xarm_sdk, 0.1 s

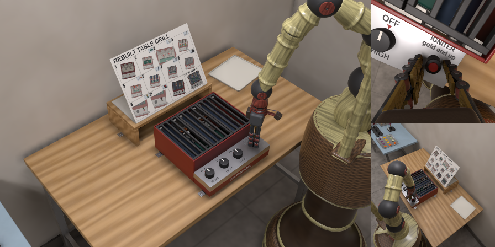R 329 229 107, -1 -1 -100, 38 -92 1, 38. Base. Camera -339 1401 1503, 48 -53 -70, -74 -67 0
arm.set_servo_cartesian([329.2, 228.6, 106.7, 179.6, 0.7, 22.4])
arm.set_gripper_position(245)
base.move(0.0, 0.0, 0.0)

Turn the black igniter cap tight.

arm.set_servo_cartesian([329.6, 228.9, 106.7, 179.6, 0.8, 22.3])
arm.set_gripper_position(123)
